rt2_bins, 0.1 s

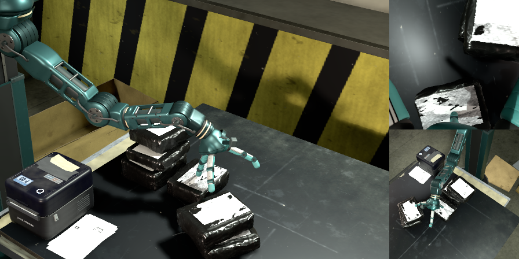R 745 187 922, 46 -10 -88, -62 -75 -24, 148, tips 0 -109 135, 94 54 137, -103 59 130. Camera 1447 -1010 1909, -49 71 -51, 81 58 4

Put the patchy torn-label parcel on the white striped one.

0 134 127 130 128 128 128 0 128 128 128 128 128 128 129 127 129
